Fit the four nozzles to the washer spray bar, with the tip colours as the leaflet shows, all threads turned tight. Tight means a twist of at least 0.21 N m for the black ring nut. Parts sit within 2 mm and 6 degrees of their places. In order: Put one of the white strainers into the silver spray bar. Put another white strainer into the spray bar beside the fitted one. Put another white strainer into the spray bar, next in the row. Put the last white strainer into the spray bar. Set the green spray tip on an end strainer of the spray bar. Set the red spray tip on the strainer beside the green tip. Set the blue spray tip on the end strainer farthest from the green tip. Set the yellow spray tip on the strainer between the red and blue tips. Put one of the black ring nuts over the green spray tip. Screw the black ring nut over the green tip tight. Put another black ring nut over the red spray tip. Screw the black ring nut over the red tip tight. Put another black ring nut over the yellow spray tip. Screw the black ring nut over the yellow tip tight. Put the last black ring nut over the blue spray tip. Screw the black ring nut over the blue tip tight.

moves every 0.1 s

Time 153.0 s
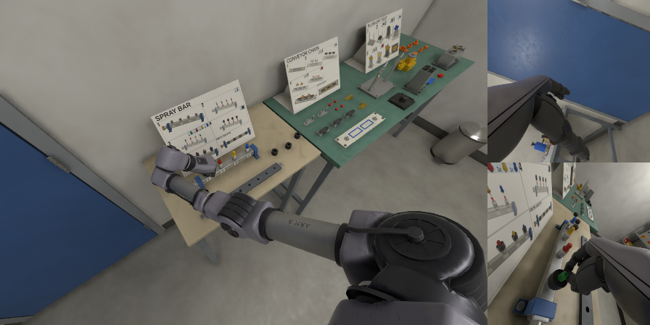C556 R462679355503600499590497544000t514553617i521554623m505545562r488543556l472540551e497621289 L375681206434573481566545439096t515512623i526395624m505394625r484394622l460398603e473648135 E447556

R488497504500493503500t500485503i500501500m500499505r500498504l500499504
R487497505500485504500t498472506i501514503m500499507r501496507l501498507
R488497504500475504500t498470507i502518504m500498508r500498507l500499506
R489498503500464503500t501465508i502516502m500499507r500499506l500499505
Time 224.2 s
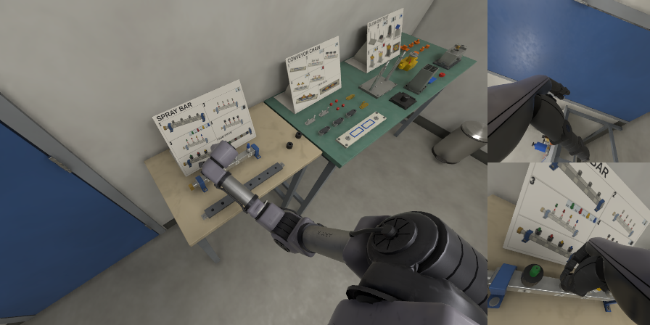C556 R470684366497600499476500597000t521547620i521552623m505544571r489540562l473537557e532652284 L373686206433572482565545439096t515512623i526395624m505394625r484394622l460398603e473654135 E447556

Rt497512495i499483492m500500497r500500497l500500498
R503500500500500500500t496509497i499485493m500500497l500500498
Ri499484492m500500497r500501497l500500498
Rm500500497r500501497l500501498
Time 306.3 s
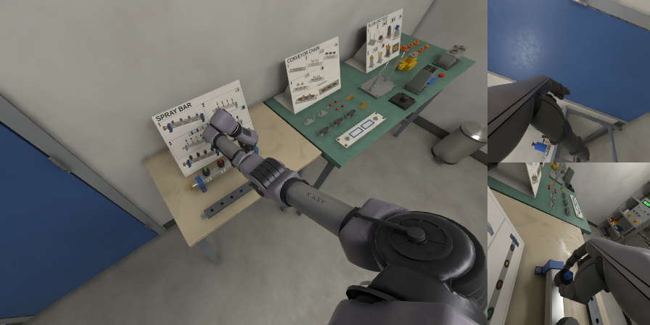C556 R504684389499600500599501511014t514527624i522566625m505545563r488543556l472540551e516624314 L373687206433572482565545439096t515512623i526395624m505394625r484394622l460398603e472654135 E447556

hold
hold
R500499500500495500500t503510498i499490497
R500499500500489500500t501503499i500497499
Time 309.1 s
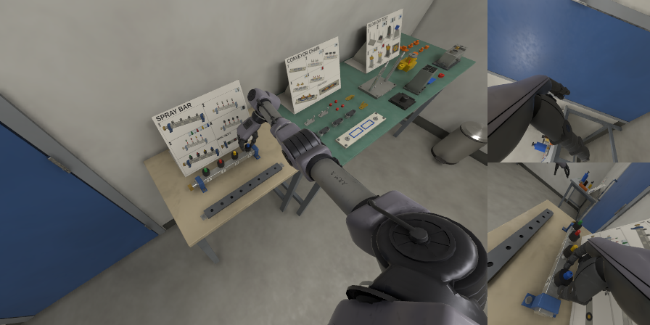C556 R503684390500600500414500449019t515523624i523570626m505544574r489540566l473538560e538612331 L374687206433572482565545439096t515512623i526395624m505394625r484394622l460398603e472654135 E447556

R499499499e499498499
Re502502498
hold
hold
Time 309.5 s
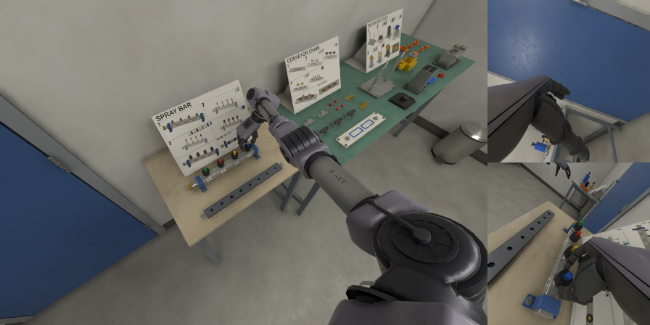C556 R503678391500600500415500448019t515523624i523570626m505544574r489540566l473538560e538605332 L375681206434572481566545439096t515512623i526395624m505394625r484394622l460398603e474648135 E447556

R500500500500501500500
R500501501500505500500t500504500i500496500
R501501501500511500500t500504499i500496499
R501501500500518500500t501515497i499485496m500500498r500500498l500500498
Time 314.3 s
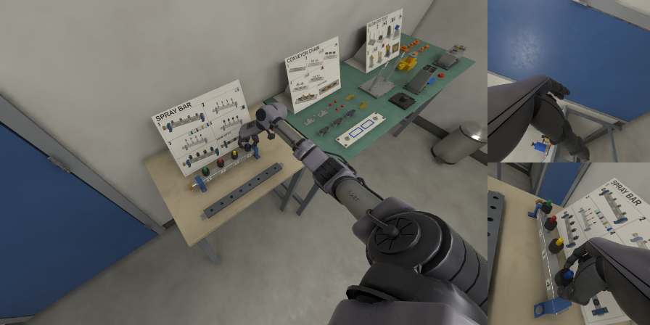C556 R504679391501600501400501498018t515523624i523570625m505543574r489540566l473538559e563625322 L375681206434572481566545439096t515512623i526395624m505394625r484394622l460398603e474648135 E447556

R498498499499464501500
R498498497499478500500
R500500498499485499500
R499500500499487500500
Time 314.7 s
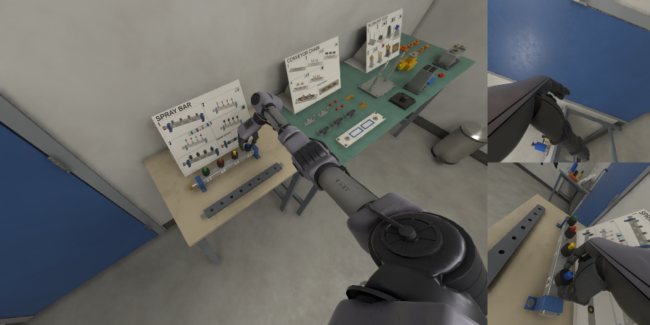C556 R504679391500600501409500459018t515523624i523570625m505543574r489540566l473538559e547615328 L375681206434572481566545439096t515512623i526395624m505394625r484394622l460398603e474648135 E447556

R499499500499488500500e463459515
R499499499499492499500
hold
hold
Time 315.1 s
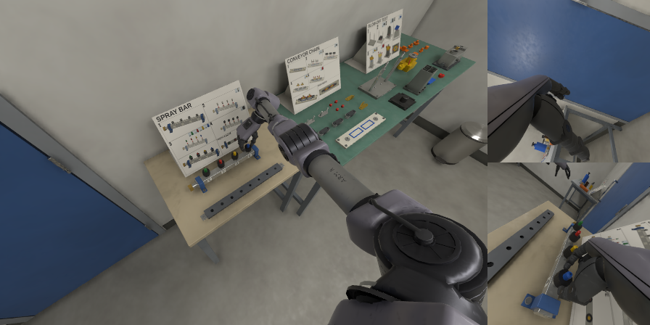C556 R503684390500600500414500449018t515523624i523570625m505543574r489540566l473538559e536609331 L373687206433572482565545439096t515512623i526395624m505394625r484394622l460398603e472654135 E447556

hold
R500500501500505500500t500501500i500499500e518524493
R500500501500511500500t500505500i500495500e532539487
R502502499500518500500t500508500i499492500
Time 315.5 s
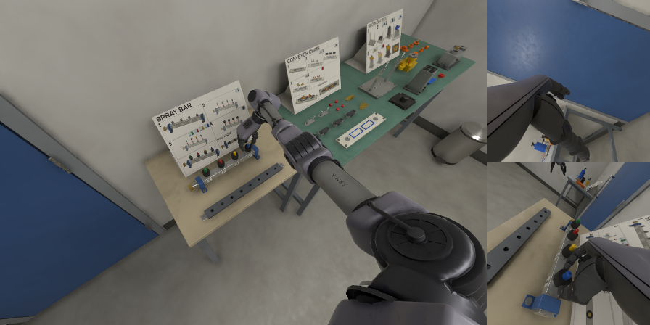C556 R503684390501600500410501455017t515524624i522569625m505543574r489540566l473538559e543618329 L374687206434573482566545439096t515512623i526395624m505394625r484394622l460398603e472654134 E447556

R501501500500526500500t500511500i499489500
R501501500500539500500t501506498i499494498
R501501500500549501500t503519494i499480492m500500497r500500498l500500498
R501501499501554501500t504533486i497469484r500500497
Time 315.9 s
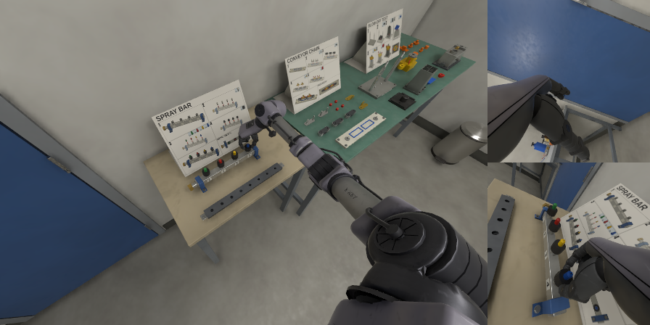C556 R503684390502600499400502508013t514527624i522566626m505543574r489540566l473538559e563632320 L374687206434573482566545439096t515512623i526395624m505394625r484394622l460398603e472654134 E447556

R501500499501554501500t505536484i497466482m500500497l500500497
R501500499501554501500t507537484i497465482m500500497r500500497
R501499500501556501500m500500497r500500497l500500498
R501499500502558500500t511535485m500500497l500500498
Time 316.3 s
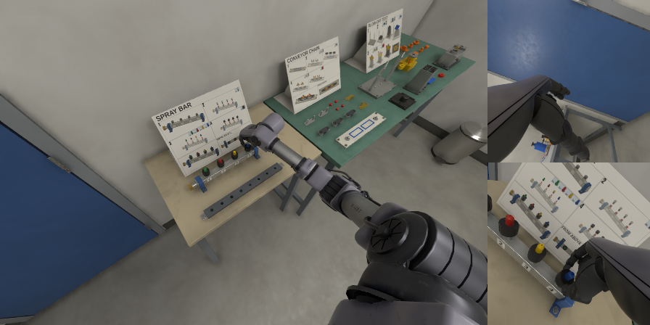C556 R504679390501600498428502570010t510529623i522565625m505543570r489540562l473538556e570636309 L375681206434573481566545439096t515512623i526395624m505394625r484394622l460398603e474648135 E447556

R501500500502557500500m500500497r500500497l500500498
R501500500501558500500
R501499499500556499500t511536484m500500497r500501497l500501498
R501499499500548498500
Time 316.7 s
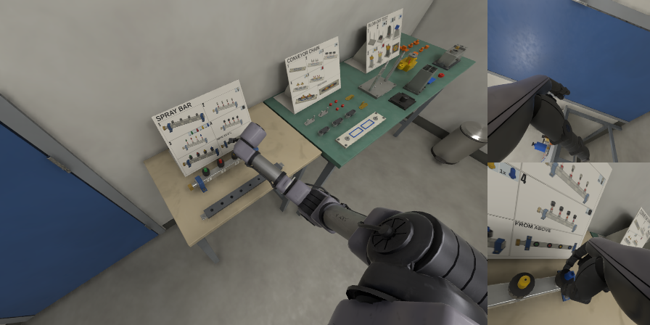C556 R504679390499600499513501599011t511529624i522565625m505543566r488541559l473538554e552642302 L375681206434572481566545439096t515512623i526395624m505394625r484394622l460398603e474648136 E447556

R500499499501538498500t511536484m500500497r500501498l500501498
R500499499501531499500
R500499499500529499500
R500499499500529499500m500502499r500501499l500501499
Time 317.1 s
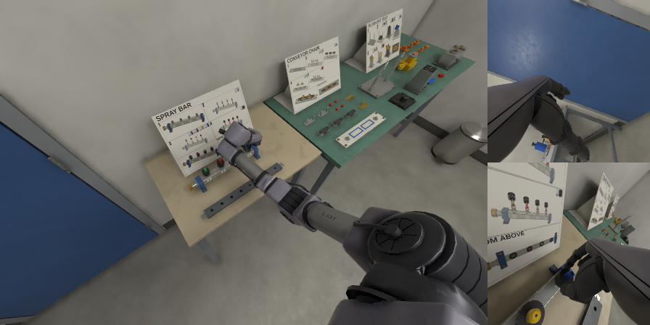C556 R504679390499600500559500581011t512528624i522565625m505543563r488542557l473539552e538639303 L375681206434572481566545439096t515512623i526395624m505394625r484394622l460398603e474648135 E447556

R500499499500528499500
R500499499500528499500
R500500499499528500500
R500499499499529500500
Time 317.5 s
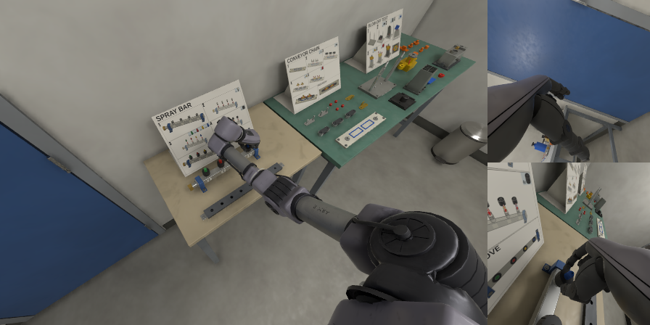C556 R504679390499600500587500550012t511529624i522565625m505545563r488542556l472540551e527631308 L375681206434572481566545439096t515512623i526395624m505394625r484394622l460398603e474648135 E447556

R500500499500528499500t512536484r500501500
R500500499500522499500
R501499499500513500500
R500500499500498500500
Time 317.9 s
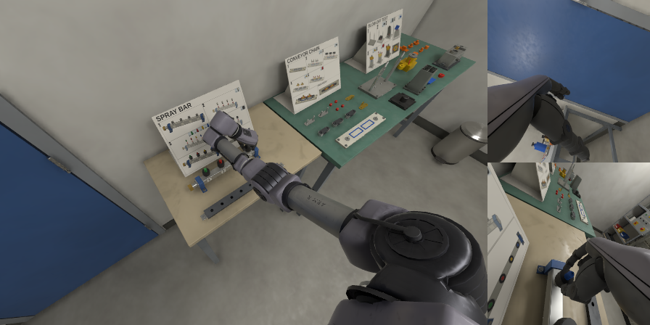C556 R504685389500600500598500521012t511529624i522565625m505545563r488543556l472540551e518627312 L374687206433572482566545439096t515512623i526395624m505394625r484394622l460398603e472654135 E447556

hold
hold
R500500500
Rt513536484i497464482
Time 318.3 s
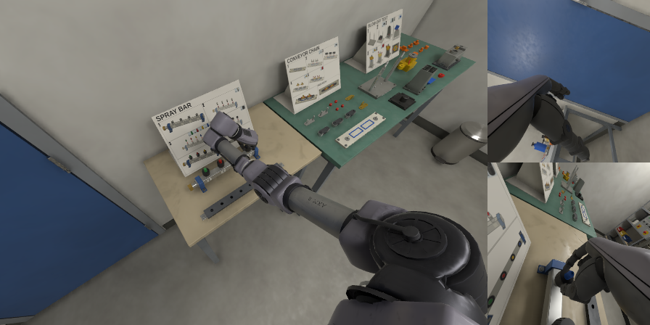C556 R504685389500600500597500526012t512528624i522565625m505545563r488543556l472540551e519629311 L374687206434572482566545439096t515512623i526395624m505394625r484394622l460398603e472654135 E447556

R500500500500501500500
R500500500500504500500
R500500500500508500500
R500500500500510500500
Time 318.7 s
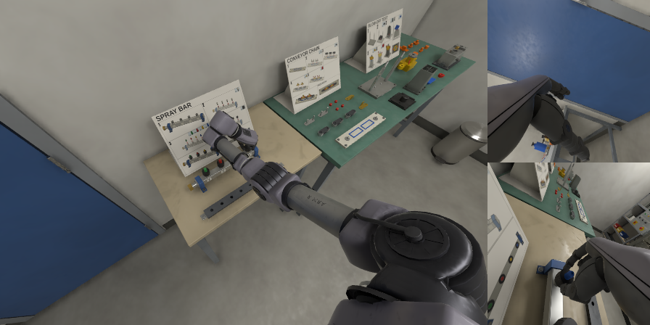C556 R504679390500600500598500520012t512528624i522565625m505545563r488543556l472540551e519621313 L375681206434572481566545439096t515512623i526395624m505394625r484394622l460398603e474648135 E447556

R500500500500510500500
R500500499500507500500
Rt514536483i497464481
hold
hold
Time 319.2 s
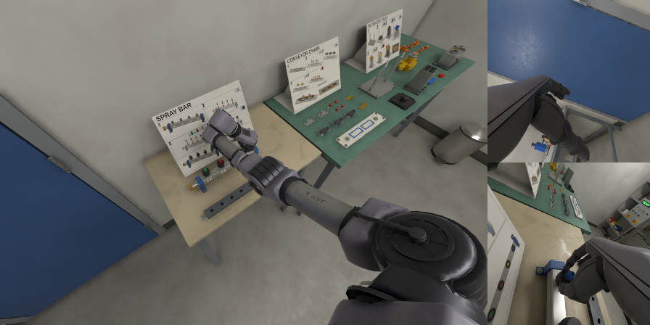C556 R504679390500600501599500513012t516528624i522565625m505545563r488543556l472540551e516617315 L375681206434572481566545439096t515512623i526395624m505394625r484394622l460398603e474648135 E447556

R500500499500500500500
hold
hold
Rt508536484
R500500500500500500500
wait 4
Rt504519494i498481493
Rt500499500i500499500
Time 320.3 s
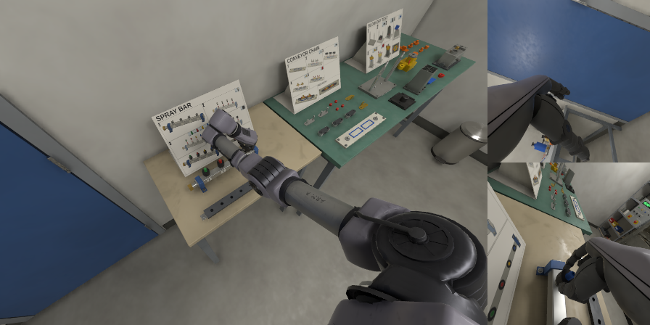C556 R504679390500600501599500514012t516528624i522565625m505545563r488543556l472540551e516617315 L375681206434572481566545439096t515512623i526395624m505394625r484394622l460398603e474648135 E447556

Ri500501500
hold
Rt501500500i500500499
Ri500500499
Rt501496500i501504500m500500501
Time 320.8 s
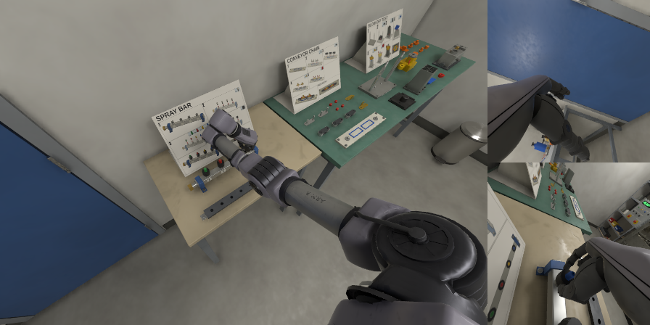C556 R504679390500600501599500513016t516525624i522568625m505545563r488543556l472540551e516617315 L375681206434572481566545439096t515512623i526395624m505394625r484394622l460398603e474648135 E447556

Rt500492499i501507500m500499505r500498504l500499504
Rt500493500i501507501m500499506r500499505
Rt499497500i500503500m500500506r500499505l500499505
Ri500499500m500500506r500499505l500499504
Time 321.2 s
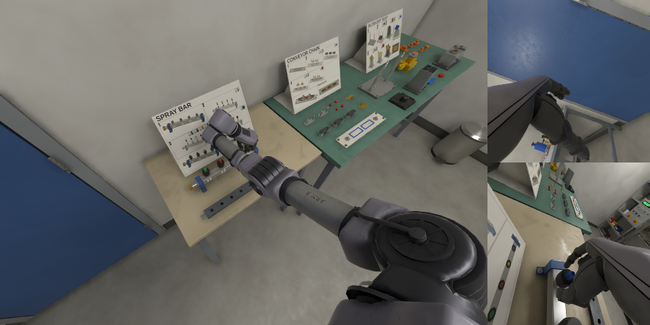C556 R504679390500600501599500513026t516519624i523574626m505545569r488542561l473539556e516617315 L375681206434572481566545439096t515512623i526395624m505394625r484394622l460398603e474648135 E447556

Rt499502500m500499505r500499504l500499504
Rm500499504r500498504
hold
hold
R500494499499501500500t500496500i500503500
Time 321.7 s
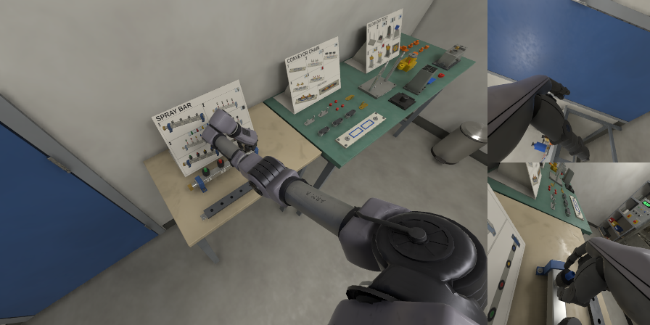C556 R504679390500600501599500513023t515520624i523573625m505544574r489540566l473538559e516617315 L375681206434572481566545439096t515512623i526395624m505394625r484394622l460398603e474648135 E447556

R501488498500500500500
R502484499503495503500t500497500
R503483497505489505500
R504481496508484508500
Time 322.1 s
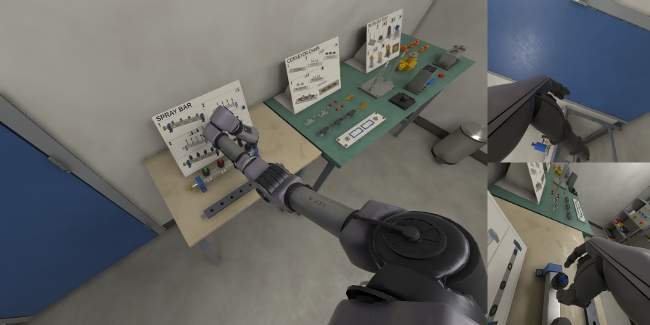C556 R504678389496600504598503520028t515517624i523576625m505544574r489540566l473538559e522631311 L374687206434573482566545439096t515512623i526395624m505394625r484394622l460398603e472654135 E447556

R504479496511480511500
R506480495512477512500
R509480492513475513500
R511482489514474514500
